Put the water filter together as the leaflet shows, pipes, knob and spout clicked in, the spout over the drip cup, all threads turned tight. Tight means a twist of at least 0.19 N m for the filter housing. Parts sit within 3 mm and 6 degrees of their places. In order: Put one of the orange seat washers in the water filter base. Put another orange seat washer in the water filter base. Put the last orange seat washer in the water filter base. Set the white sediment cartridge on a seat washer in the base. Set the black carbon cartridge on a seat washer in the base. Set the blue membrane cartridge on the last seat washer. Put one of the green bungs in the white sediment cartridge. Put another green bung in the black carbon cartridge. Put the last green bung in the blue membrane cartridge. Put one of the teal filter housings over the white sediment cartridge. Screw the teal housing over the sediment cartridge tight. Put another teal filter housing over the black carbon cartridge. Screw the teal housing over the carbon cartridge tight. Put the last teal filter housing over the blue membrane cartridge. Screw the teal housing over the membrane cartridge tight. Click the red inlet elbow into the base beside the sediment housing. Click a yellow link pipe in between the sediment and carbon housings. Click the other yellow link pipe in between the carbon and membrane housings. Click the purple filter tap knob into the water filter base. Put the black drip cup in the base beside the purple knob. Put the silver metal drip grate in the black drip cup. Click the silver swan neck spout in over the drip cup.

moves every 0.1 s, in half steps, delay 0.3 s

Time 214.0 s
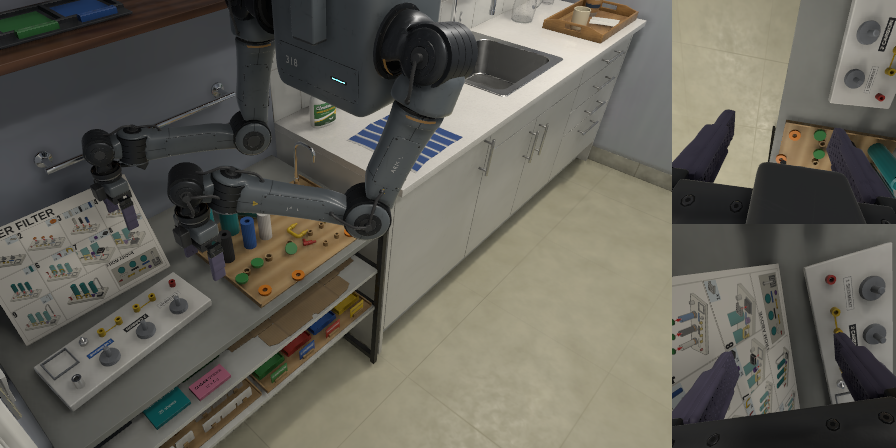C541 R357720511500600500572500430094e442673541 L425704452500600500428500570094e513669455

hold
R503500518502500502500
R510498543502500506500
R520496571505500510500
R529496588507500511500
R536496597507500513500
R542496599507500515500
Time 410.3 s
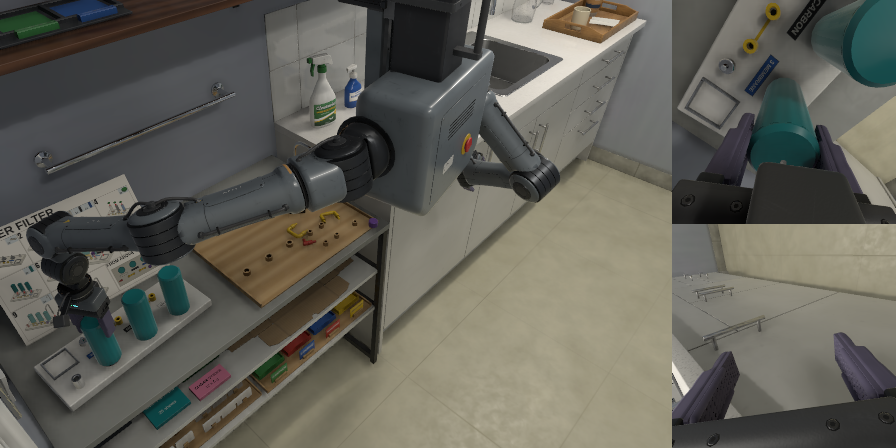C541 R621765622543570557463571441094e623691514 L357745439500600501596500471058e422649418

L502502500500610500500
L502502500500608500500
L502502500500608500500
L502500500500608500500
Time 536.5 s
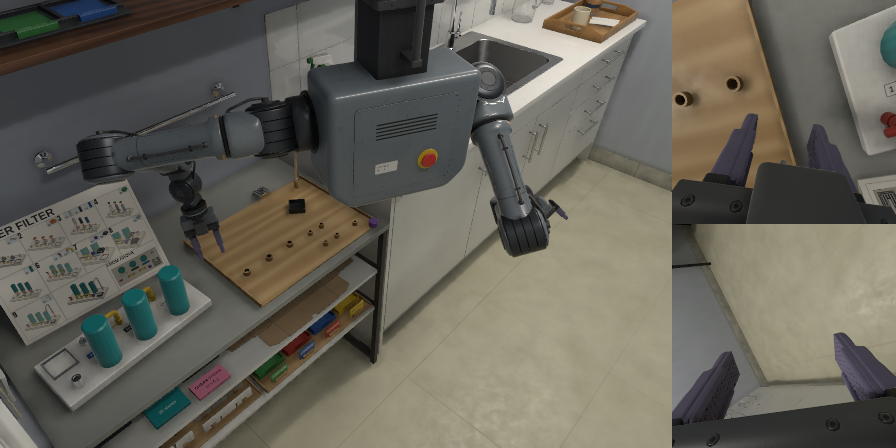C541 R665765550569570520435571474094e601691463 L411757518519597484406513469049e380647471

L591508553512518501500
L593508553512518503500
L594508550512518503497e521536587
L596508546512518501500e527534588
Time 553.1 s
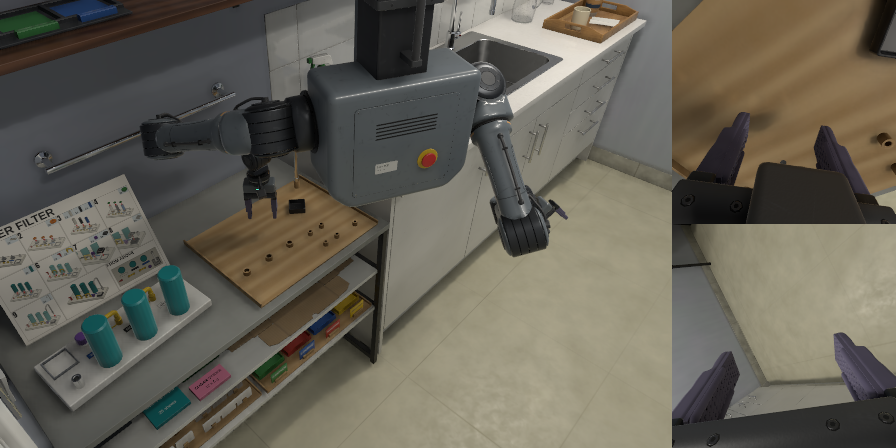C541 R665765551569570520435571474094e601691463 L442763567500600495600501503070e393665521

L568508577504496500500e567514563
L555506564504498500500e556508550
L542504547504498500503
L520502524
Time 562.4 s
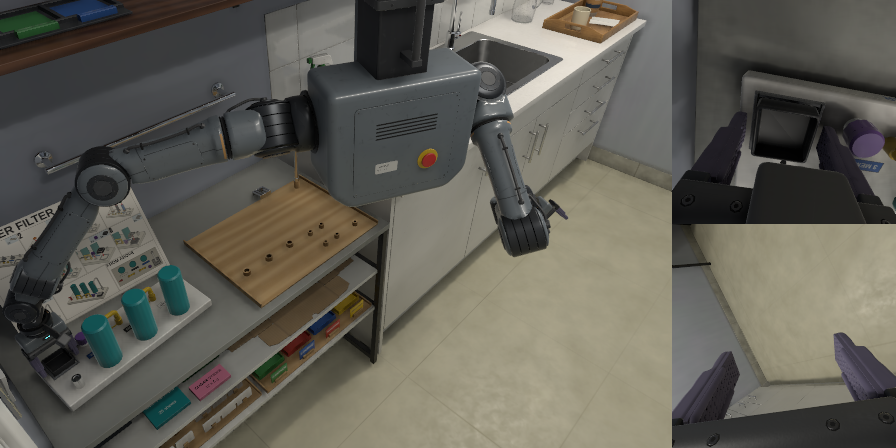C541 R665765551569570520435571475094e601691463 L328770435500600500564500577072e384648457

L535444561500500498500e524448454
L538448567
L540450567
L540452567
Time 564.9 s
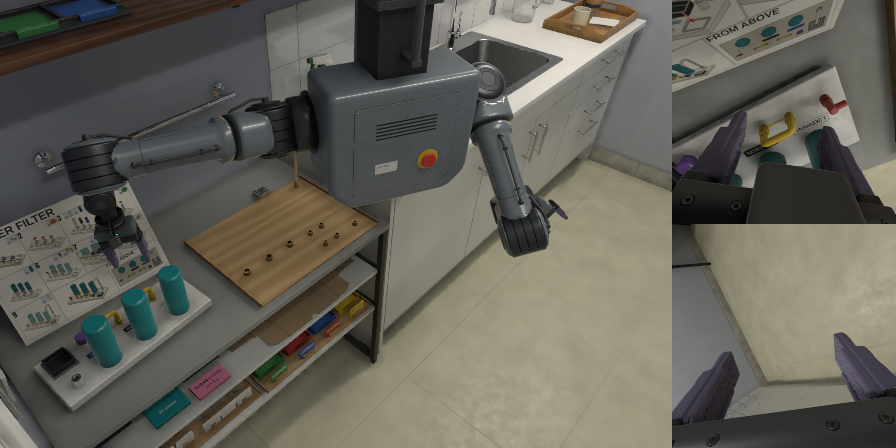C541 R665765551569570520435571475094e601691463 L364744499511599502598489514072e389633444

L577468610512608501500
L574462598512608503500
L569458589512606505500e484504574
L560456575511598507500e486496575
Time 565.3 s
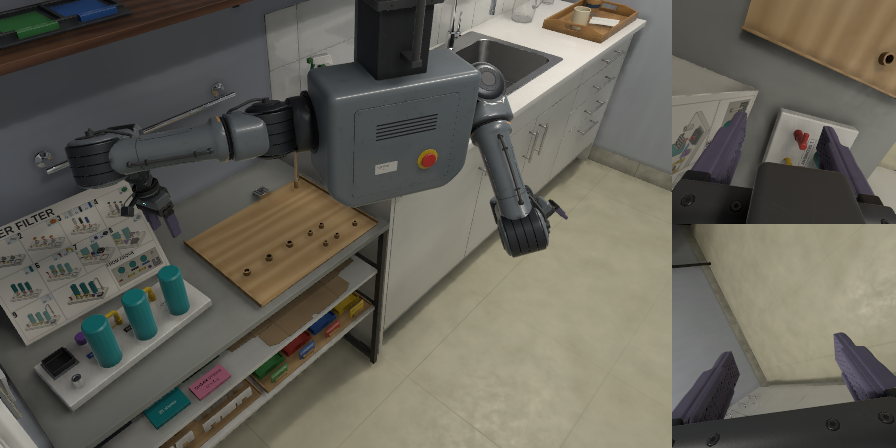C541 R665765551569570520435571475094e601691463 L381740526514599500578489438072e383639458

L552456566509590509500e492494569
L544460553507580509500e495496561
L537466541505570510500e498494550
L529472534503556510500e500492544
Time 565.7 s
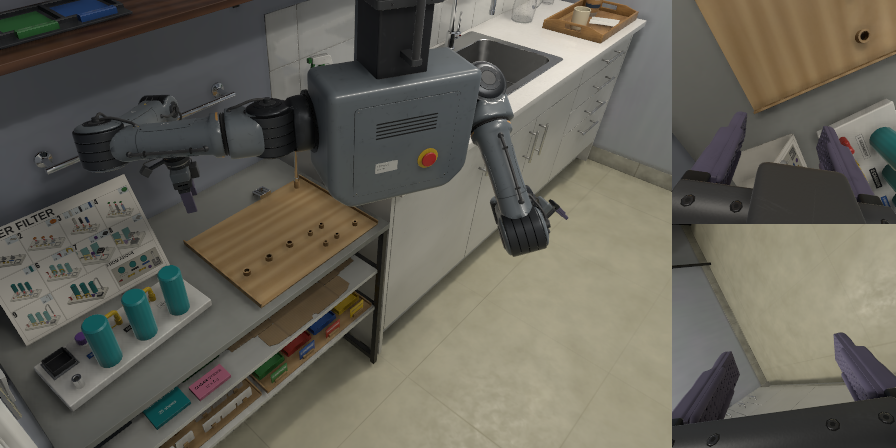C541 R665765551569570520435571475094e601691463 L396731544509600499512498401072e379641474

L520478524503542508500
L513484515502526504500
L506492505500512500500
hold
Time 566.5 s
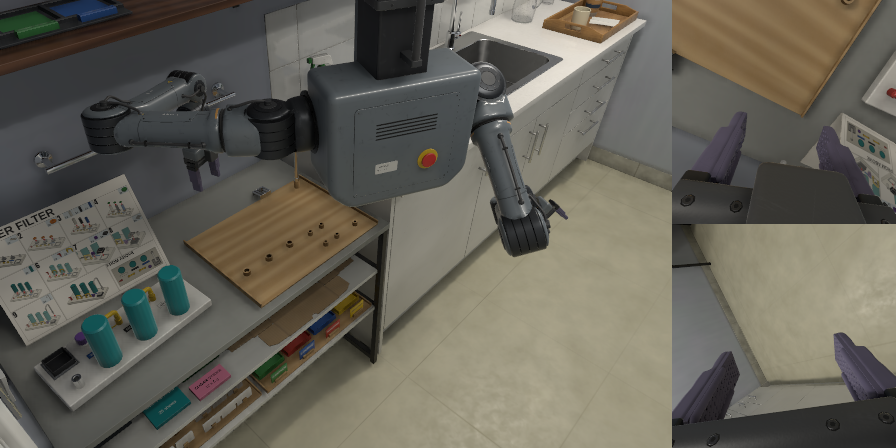C541 R665765551569570520435571475094e601691463 L404722554500600500455500411072e379639488

L507512517504478498500e499492510
L512518523506470496500e499492514
L514520527508466495500
L514522529510464495500
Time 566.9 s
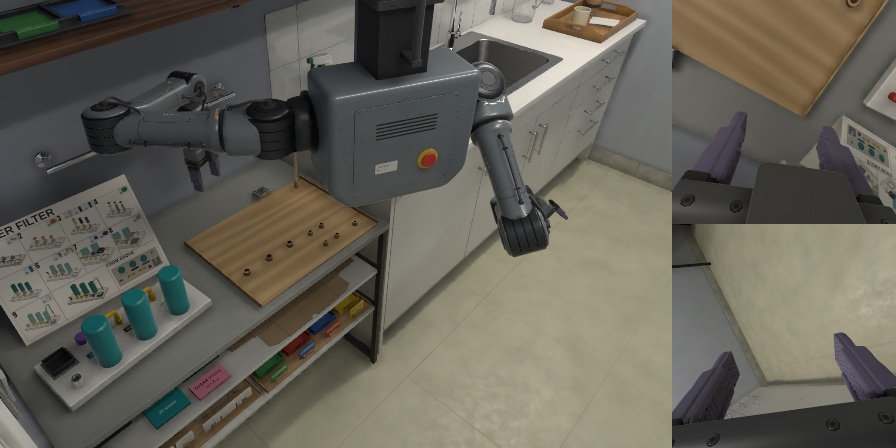C541 R665765551569570520435571474094e601691463 L405723555501600501460501408072e379639489

L515520531510462495500
L515520531507462493500
L512520529507464493497
L512520529510464495497
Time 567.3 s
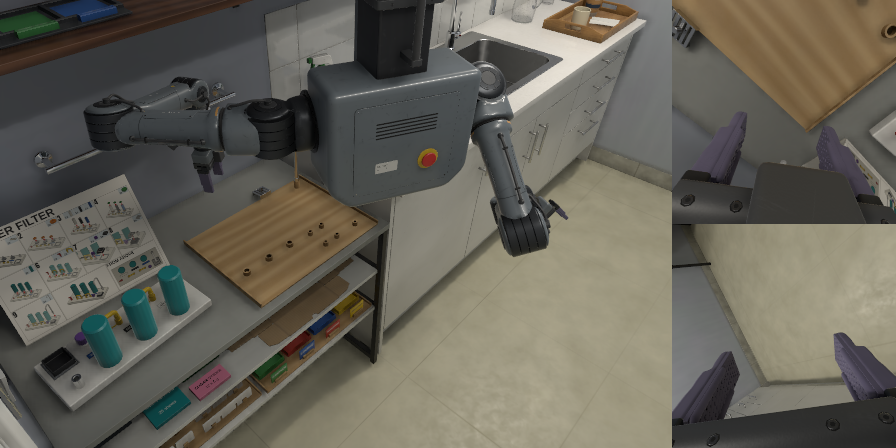C541 R665765551569570520435571474094e601691463 L408727561503600507486508401072e379639491

L515520531510462495497
L515522531507462493500
L513520531507464493500
L512520529508464495500
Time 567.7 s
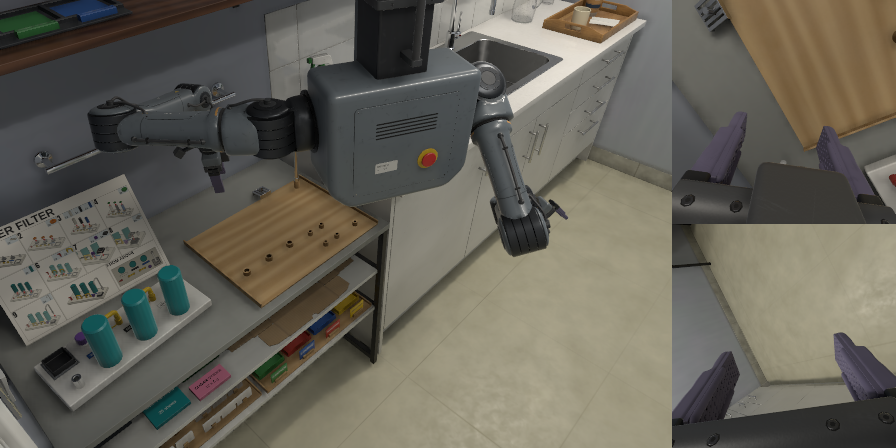C541 R665765551569570520435571474094e601691463 L411732568504599515514514402069e379642494

L512520529508462495500
L514522529510462495500
L515520531510464495500e503510518
L512520529507464493500e504506520
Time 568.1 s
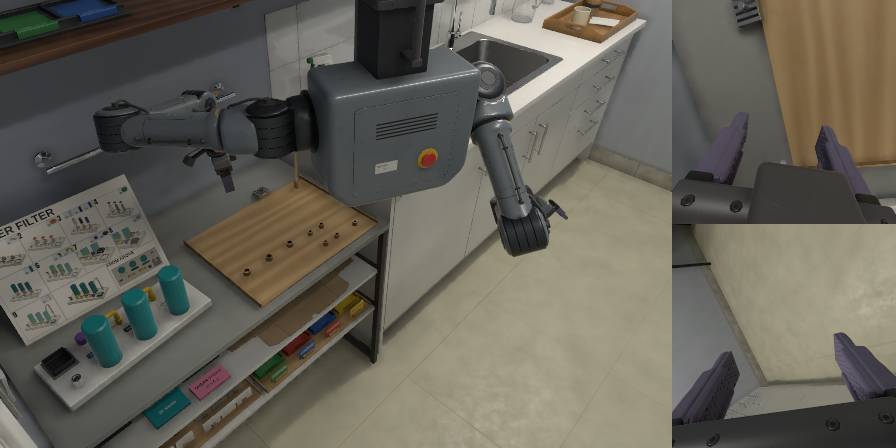C541 R665765551569570520435571475094e601691463 L414736575504598521542518411069e380645497

L510518529507464493500e506512520
L512520529508464495500
L512522529510462495500
L512520529510462495500
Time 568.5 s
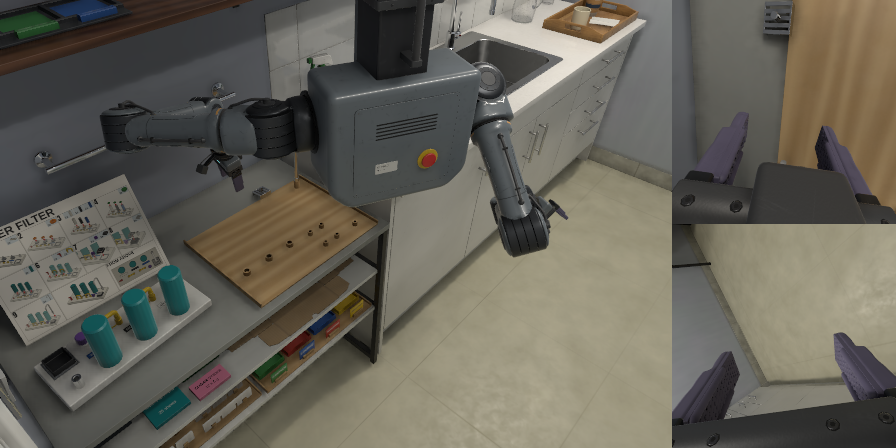C541 R665765551569570520435571474094e601691463 L417741581501596528566520428069e381647501

L512520529508464495500
L510520529508464495500
L512520529507464493497
L512520527507462493500
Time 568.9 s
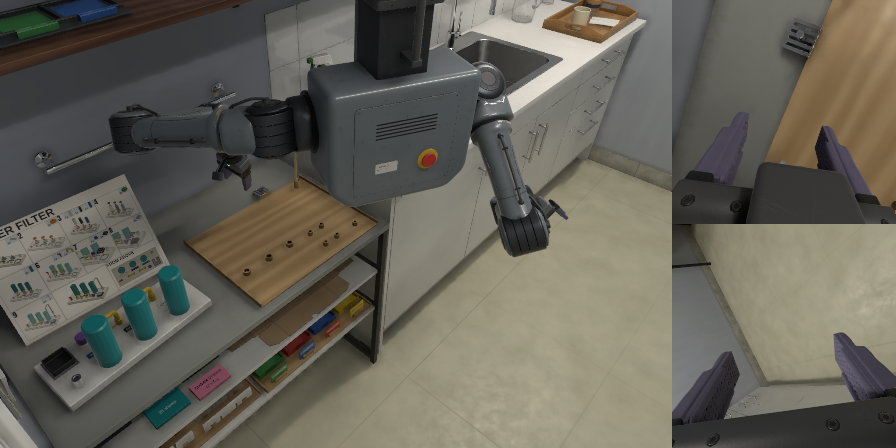C541 R665765551569570520435571474094e601691463 L420745588496594534585521451069e383652506

L510520527508462495500
L510520529510464495500
L512520529510464495500e519520531
L512522525508464495500e521520532
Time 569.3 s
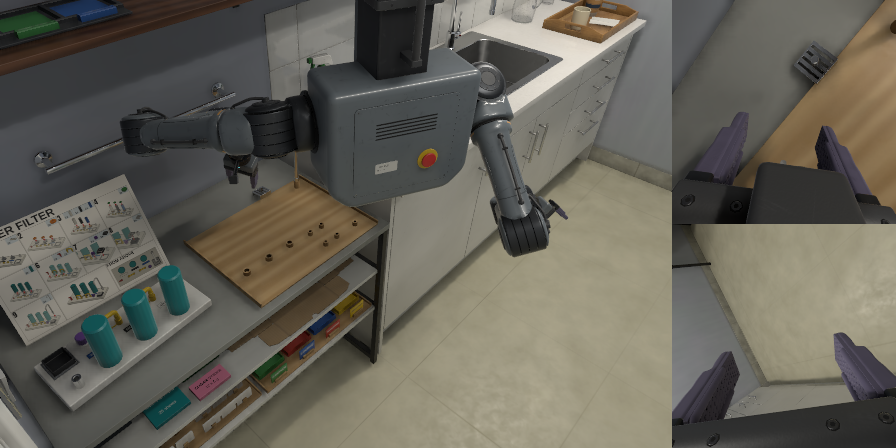C541 R665765551569570520435571475094e601691463 L422750594490592537596519478067e386657512

L510520527508464495500e523522532
L510520527507462493500
L512520527507462493500
L512520527508464495500
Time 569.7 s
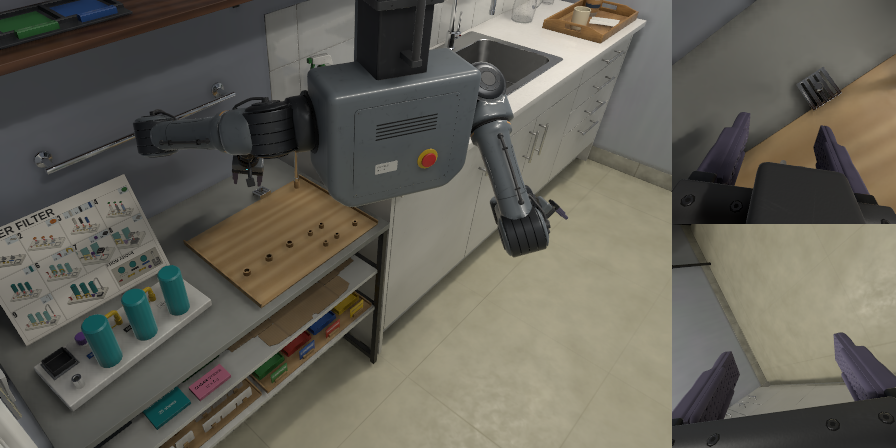C541 R665765551569570520435571475094e601691463 L425755600483591539598516507066e391662519

L512520527508464495500
L510520527508462495500
L510522525508462495497
L512520527510464495500
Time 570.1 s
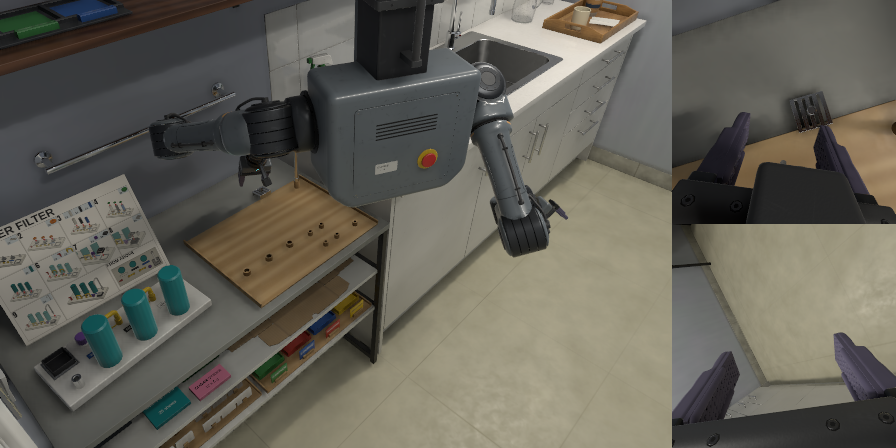C541 R665765551569570520435571475094e601691463 L427759606476589538593510535066e397668526

L512520525508466495500e536522527
L510516519506472496500e532516523
L505512516506478498500e523512516
L501506508504488498500e513508507
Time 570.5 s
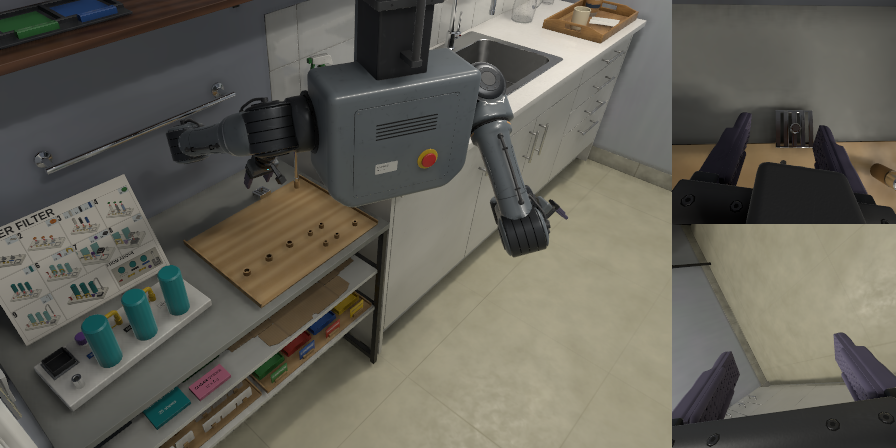C541 R665765551569570520435571474094e601691463 L430764612469588536579504561063e405675532

hold
L500500500500500500500
hold
L502502500
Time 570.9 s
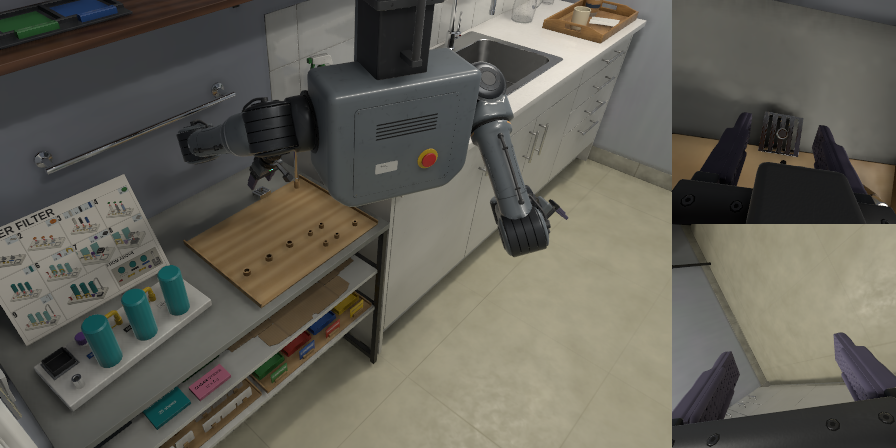C541 R665765551569570520435571475094e601691463 L431766615466588534570500571063e410677535

L504516498
L506532496
L504540496
L502540500
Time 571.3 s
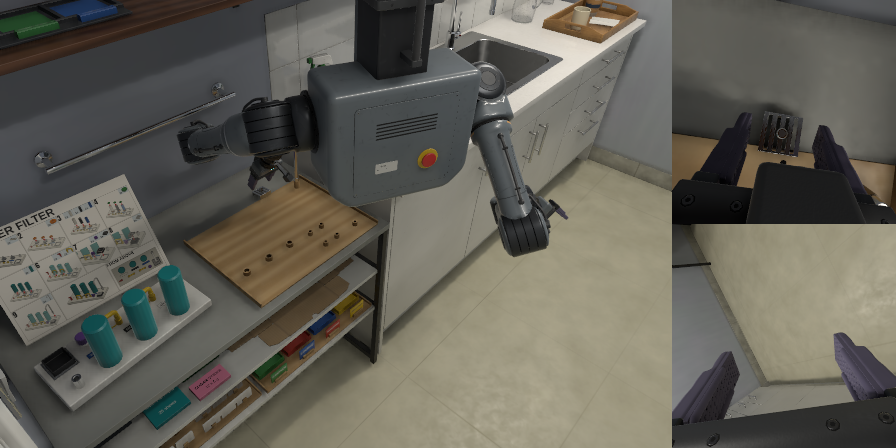C541 R665765551569570520435571475094e601691463 L431767615466588534570500571063e410678535

L500534502
L500524500
L500512498
hold
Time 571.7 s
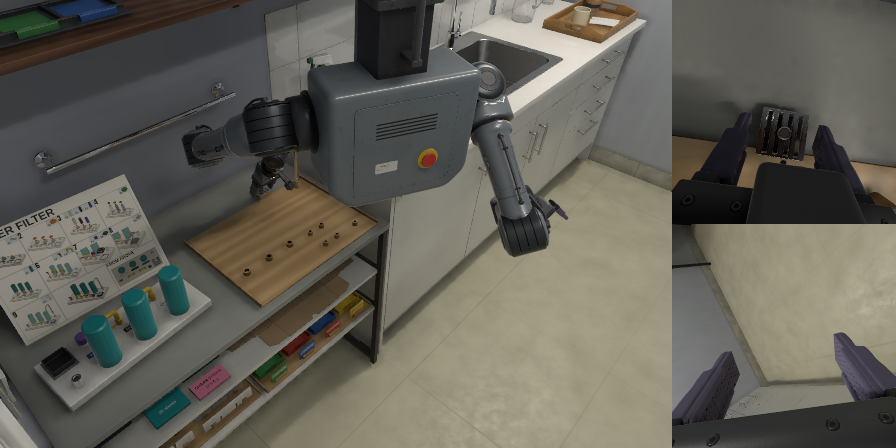C541 R665765551569570520435571475094e601691463 L432775614466588534570500571063e412681535

hold
L500500502500502500495
hold
hold
hold
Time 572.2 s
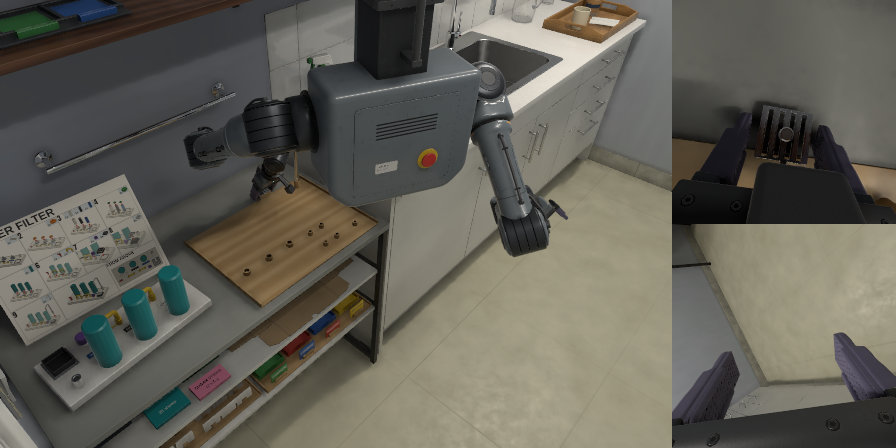C541 R665765551569570520435571475094e601691463 L432777614466588534571500571063e413682535

L500500498500500500495
hold
L500500500500500500495
hold
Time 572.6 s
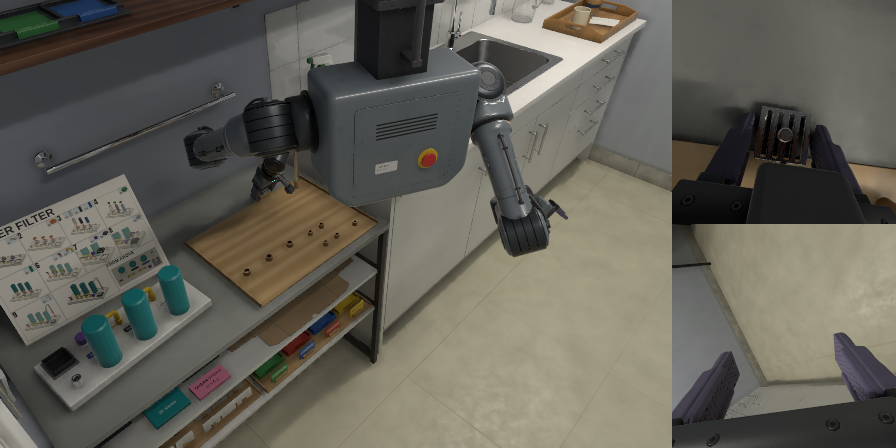C541 R665765551569570520435571475094e601691463 L432778614466588534571500570058e413682535

L500500500500500500495
hold
L500500500500500500495
hold
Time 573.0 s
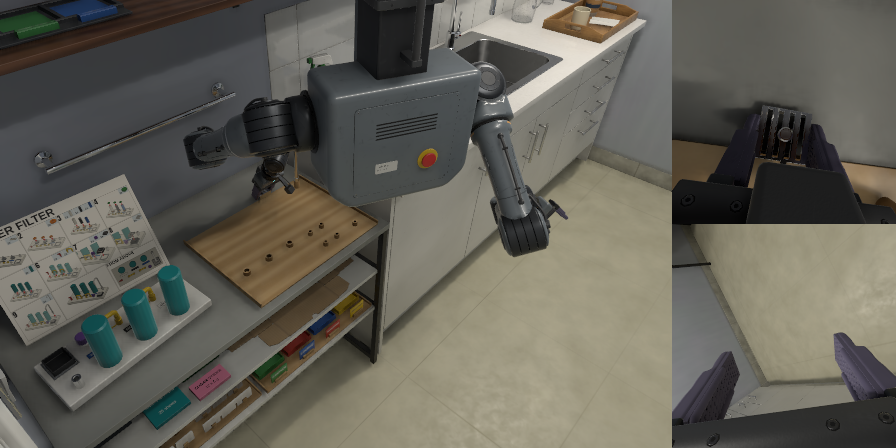C541 R665765551569570520435571474094e601691463 L432777614466588534571500570048e413682535

hold
L496476496500498500500e490488501
L493456487
L482464455502498504500
L473486420504500506500
L470502402504500506500e442490432
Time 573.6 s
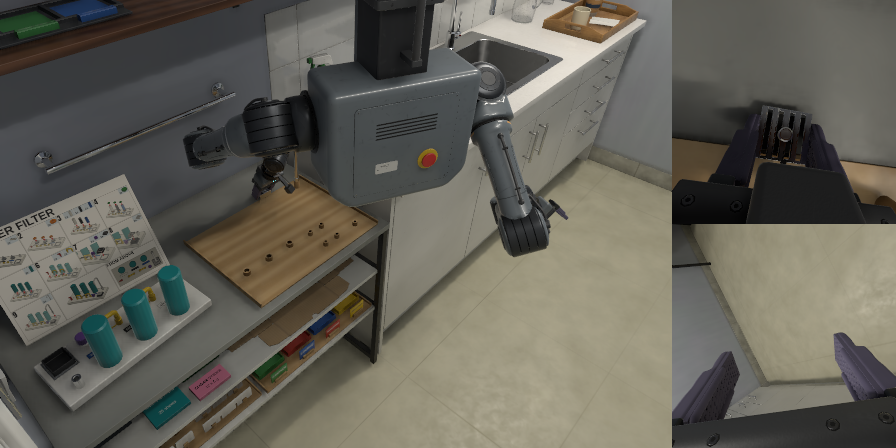C541 R665765551569570520435571474094e601691463 L432776614466588534571500571047e412681535

L470506400504500506500e448486432
L472504404504500506500e452482432
L472506404504500506500e454476433
L470508404504500506500e459472437
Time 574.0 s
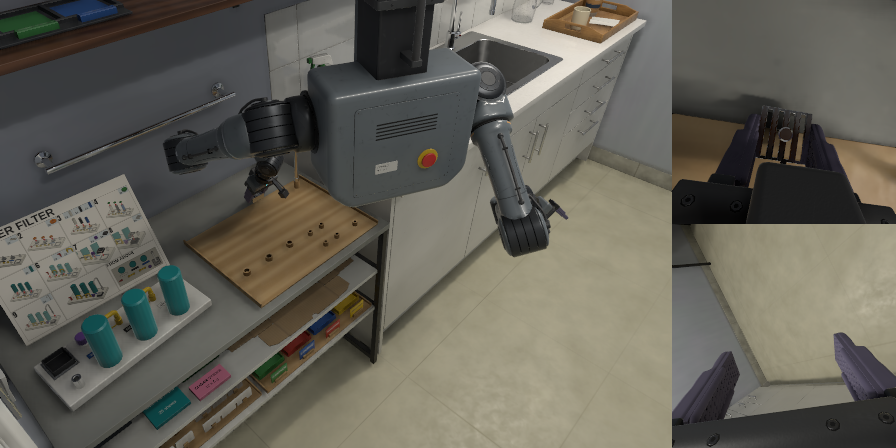C541 R665765550568570520435571474094e601691463 L427771599463586536570500571047e402678524

L470506408506500505500e463466443
L476504424504500506500e472468458
L483504445502500504500e484476477
L492514475502500502500
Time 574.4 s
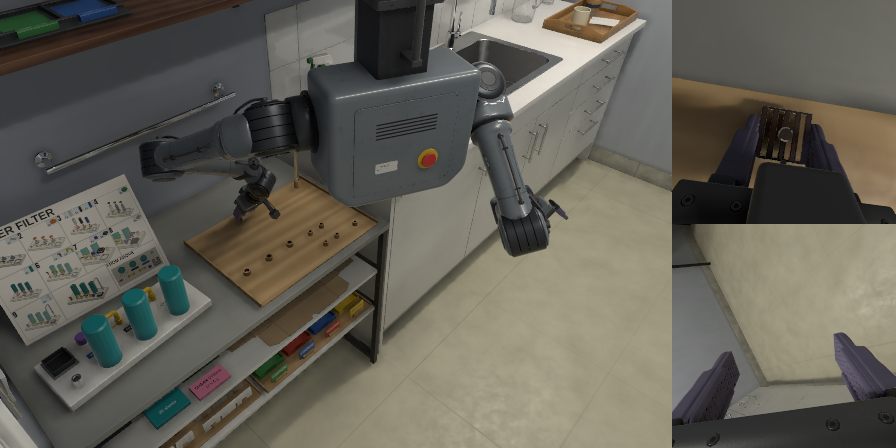C541 R665765551568570520435571475094e601691463 L420772578459583539570501571047e391673509

L498520494
L500514502
hold
hold
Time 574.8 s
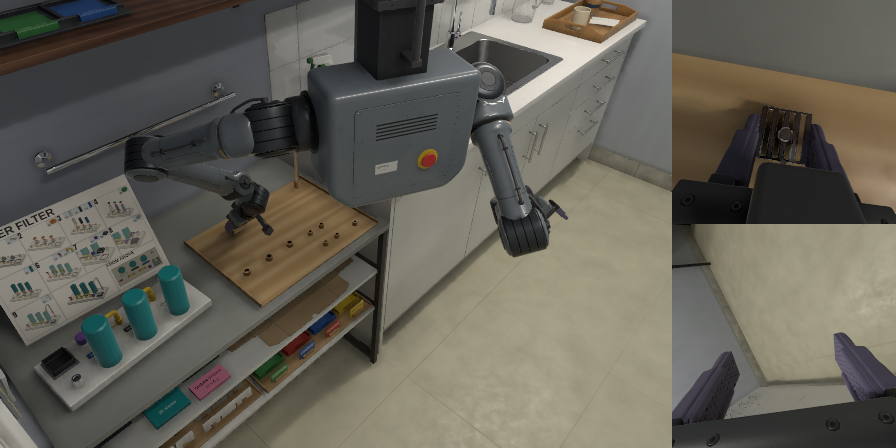C541 R665765550568570520435571474094e601691463 L416774565457580541570501571047e387668504

L500502500500500500510
hold
hold
hold
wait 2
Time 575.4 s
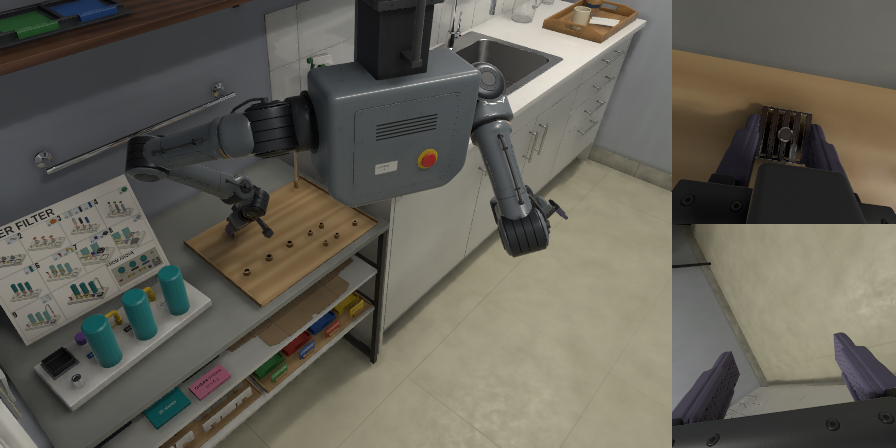C541 R665765551568570520435571474094e601691463 L416776566457580542570501571047e388669505

hold
hold
L502480500498500498500
L502462500496500496493
L500466502487500487500
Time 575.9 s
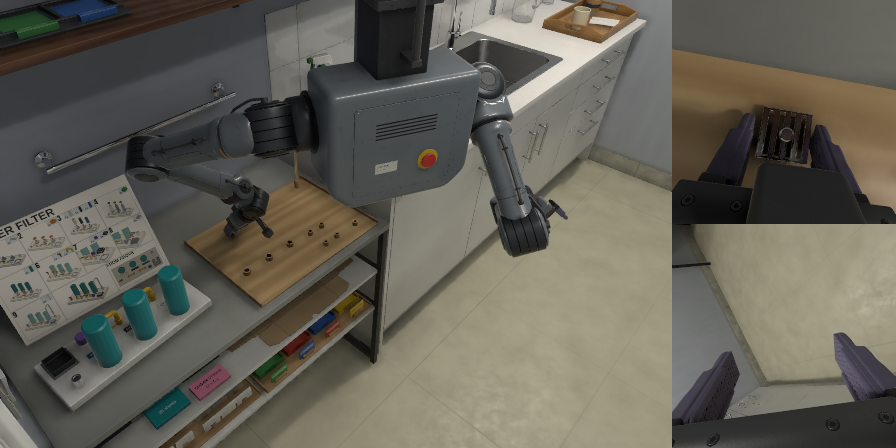C541 R665765551568570520435571475094e601691463 L416776566457580542570501571057e388669505

L500482500478500478486
L500486500476500476500
L500488500476500474494
L500488498474500474500
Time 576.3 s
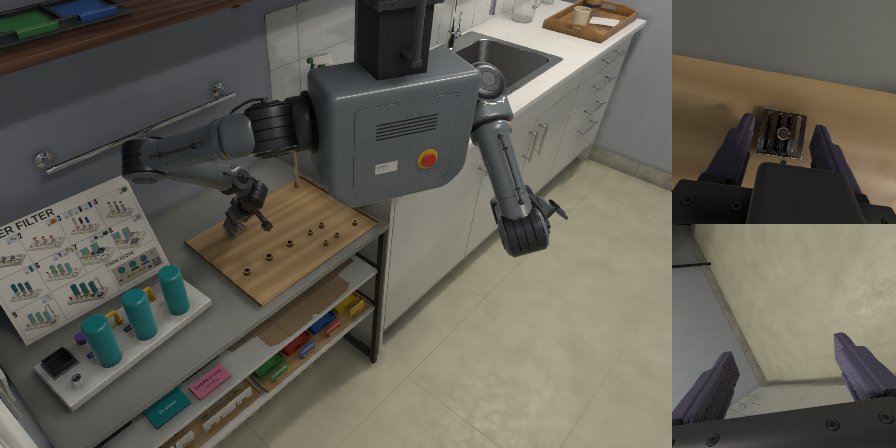C541 R665765550568570520435571474094e601691463 L417770566461584538571501571054e386668500

L500486498474498474494
L502486500474498474500e500482526
L502486500474500476497
L502486498480500480500
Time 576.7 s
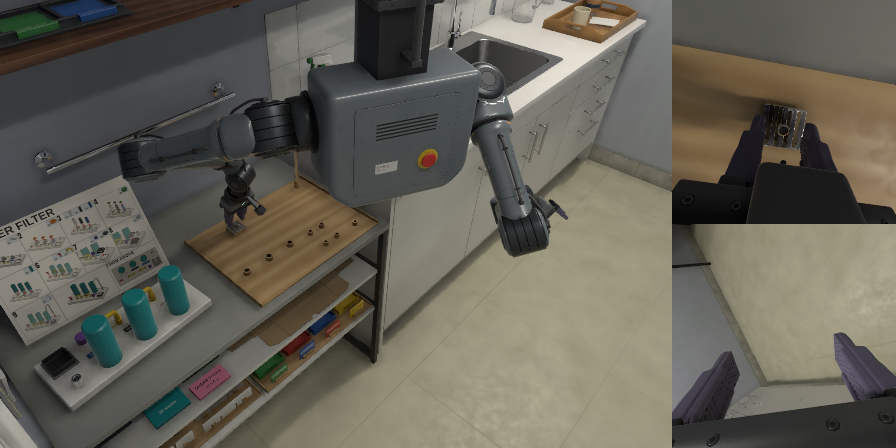C541 R665765551568570520435571474094e601691463 L416767565479595521571500571037e386666501

L502490498487500485500
L500496500491500493500
hold
hold
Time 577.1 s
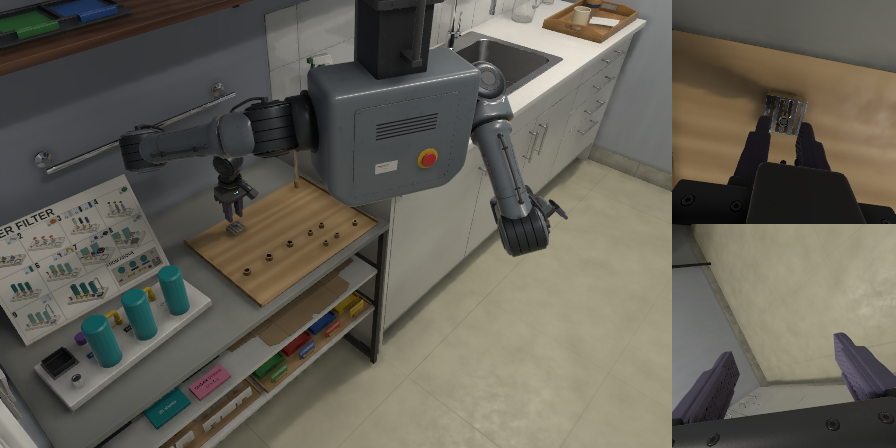C541 R665765551568570521435571475094e601691463 L417764565496600504570500571028e386663505

L500500498
hold
hold
L500524500502500498500
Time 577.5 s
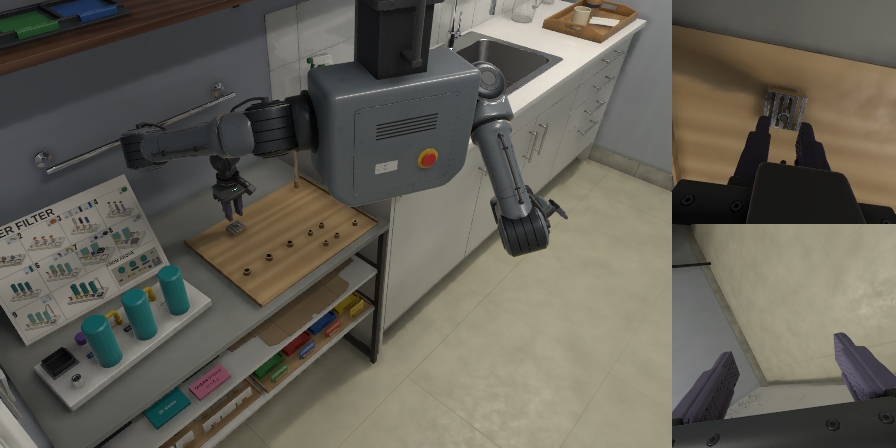C541 R665765551569570521435571475094e601691463 L417763565499600500570501571028e386663507

L500548498
L502548498
L502536500500502500500
L500520502
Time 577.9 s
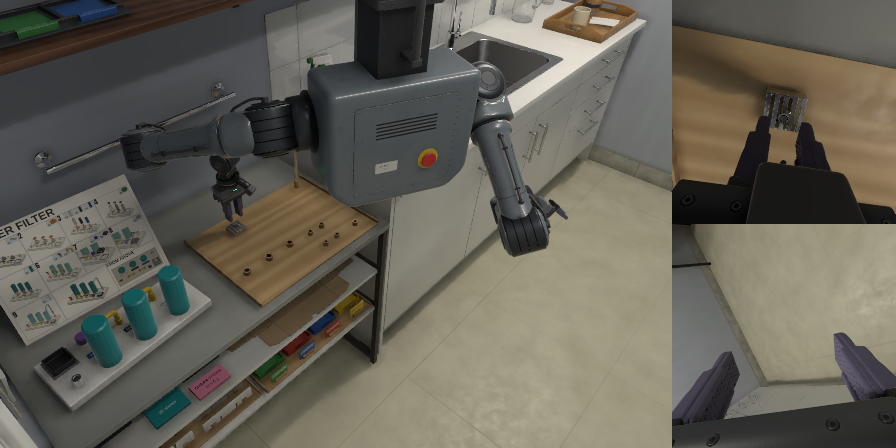C541 R665765551568570521435571475094e601691463 L417765565500600500570500571028e387664506

L498506500
hold
L500498500500500500495
hold
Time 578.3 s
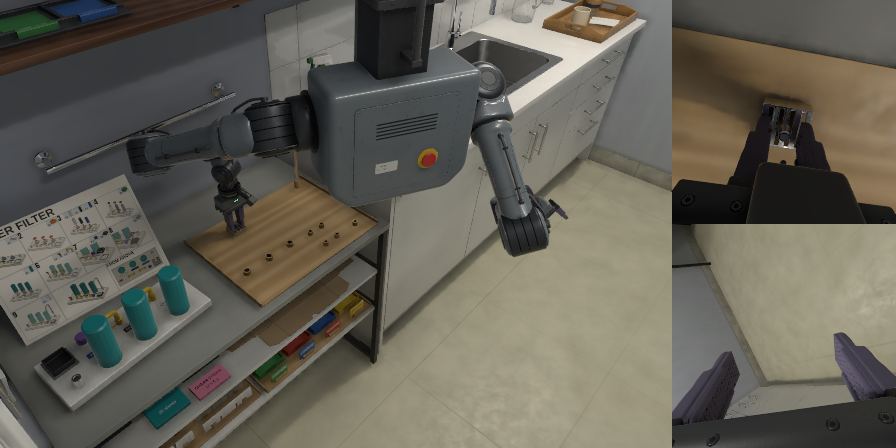C541 R665765551569570521435571475094e601691463 L417774565500600500571500571028e388668507

hold
hold
L500500500500500500495
hold
L500500500500500500495
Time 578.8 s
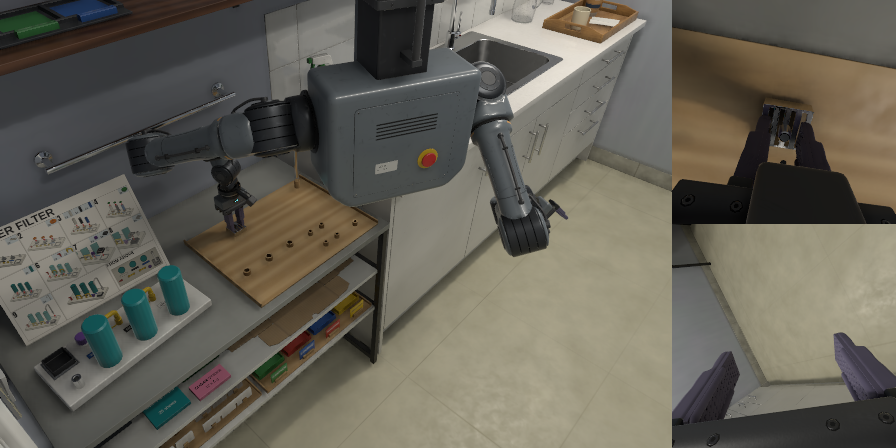C541 R665765551569570520435571475094e601691463 L417773565500600500571500571023e388668507

hold
L500500500500500500496
hold
L500500500500500500497
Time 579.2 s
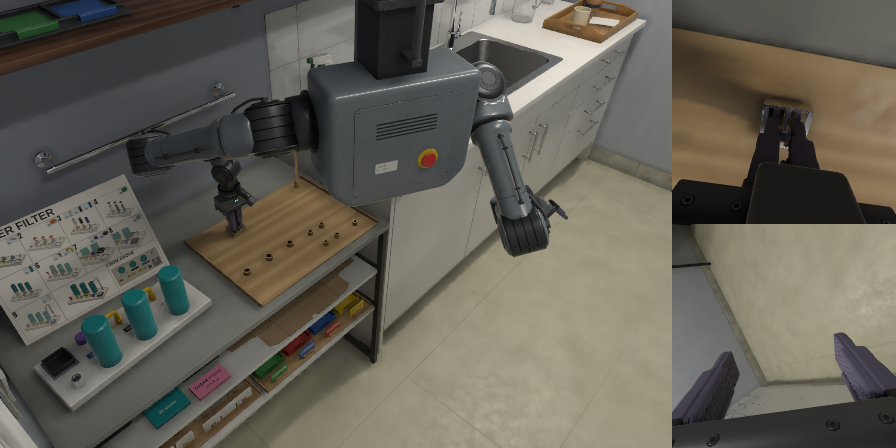C541 R665765551569570520435571475094e601691463 L417773565500600500571500571013e388668507

hold
L500500500500500500497
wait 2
L498472500
L496442496500498502500
L487420485
L477414468
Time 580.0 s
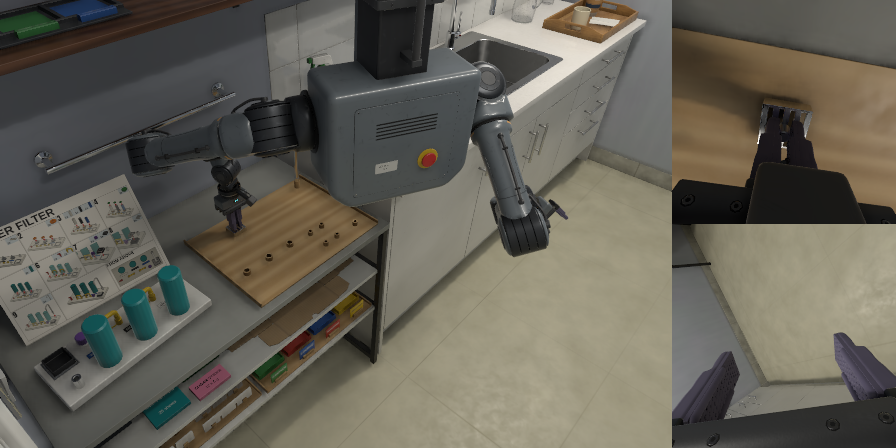C541 R665765551569570520435571475094e601691463 L417773565500600500571500571011e388668507

L463430445e473450436
L450452426498498498500e475450420
L443474414
L443492410500498500500
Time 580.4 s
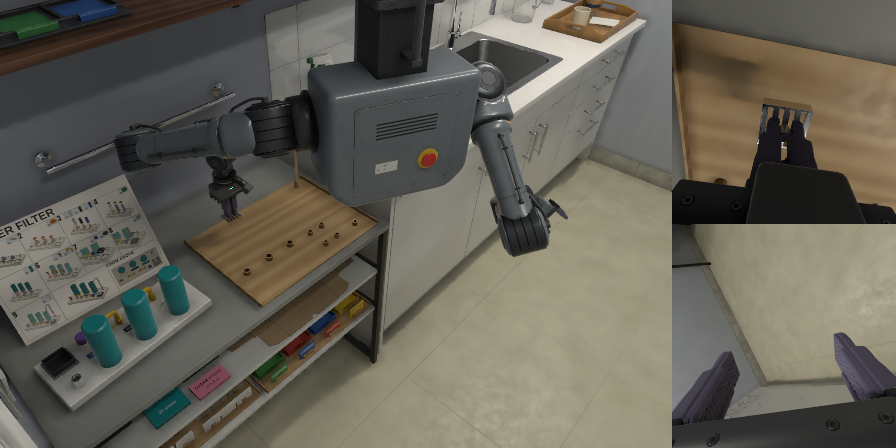C541 R665765551568570521435571475094e601691463 L414758561499600501570500571011e384660501

L443500410
L441500411
L439498411500498500500
L439498411
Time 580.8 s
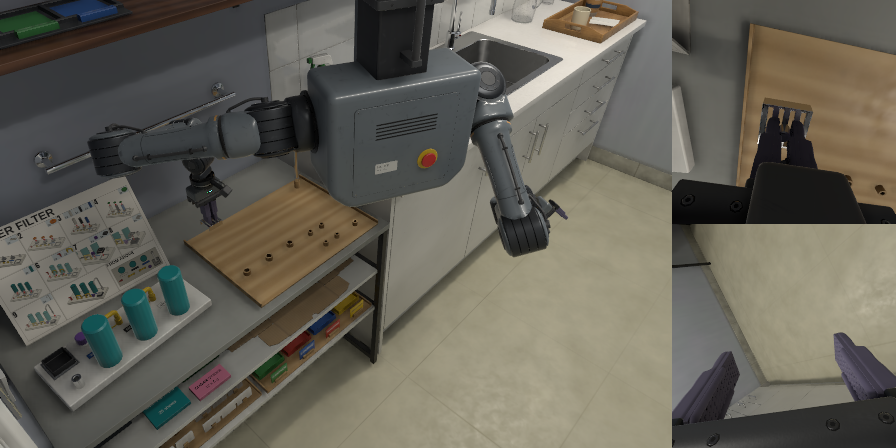C541 R665765551568570521435571474094e601691463 L402751544500600500569500572011e380651481

L441500411
L441500411498498500500
L439498411
L439498411500498500500
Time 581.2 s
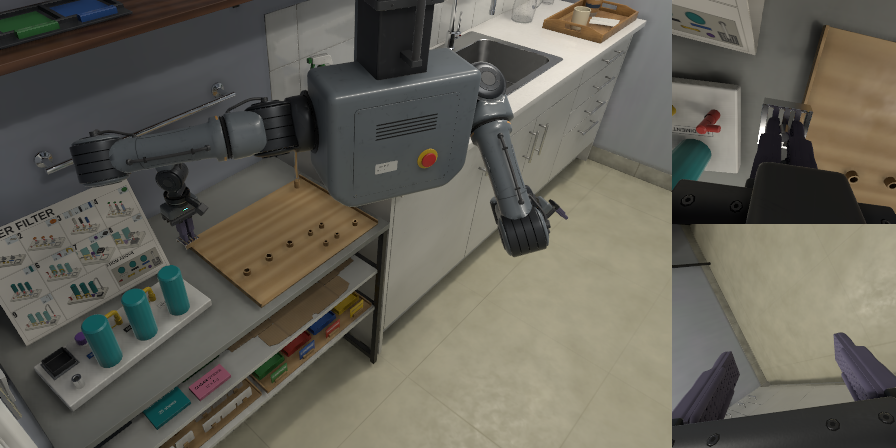C541 R665765551568570521435571474094e601691463 L389751524500600500569500573011e382642462

L441498411e524470450
L441500411500498500500
L441500413
L439500411500498500500
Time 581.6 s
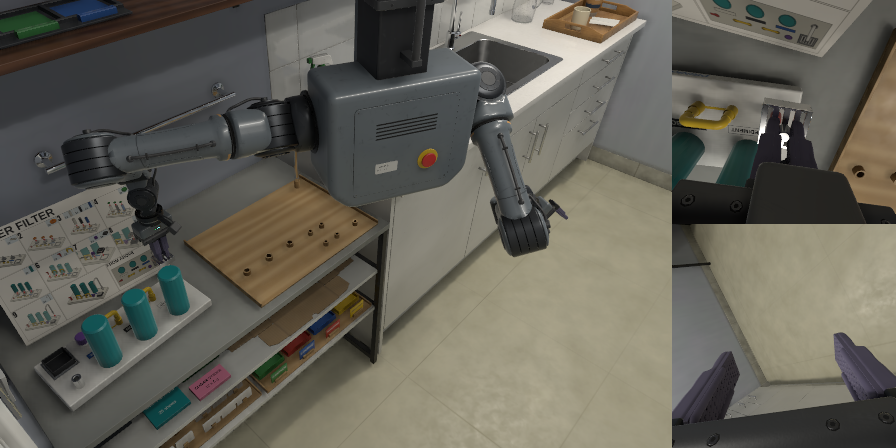C541 R665765551568570521435571475094e601691463 L376750504500600500568500574011e386633449

L439498411
L441498411500498500500
L441498411
L441498411500498502500
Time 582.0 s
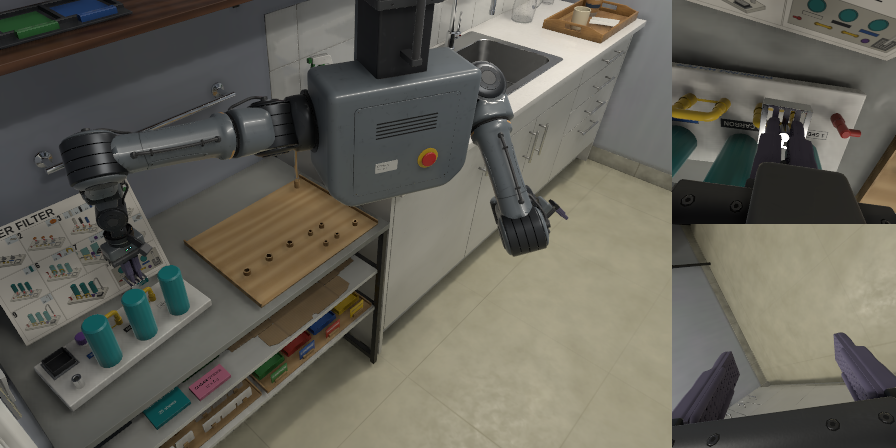C541 R665765551568570520435571474094e601691463 L364750487500600500567500574011e391628441

L441498411
L439500411500498500500
L439500413500498500500
L441502413
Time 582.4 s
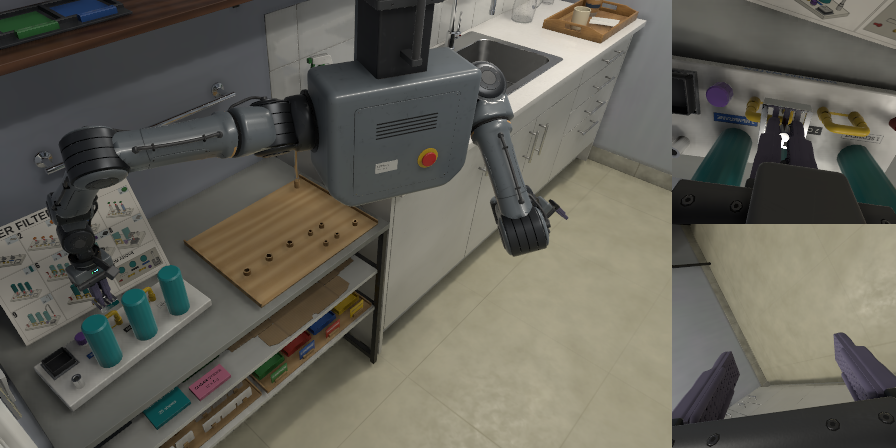C541 R665765551568570521435571475094e601691463 L349750465500600500566500575011e392625438

L445518416500498500500
L452536428
L468548456498498502500
L487550483
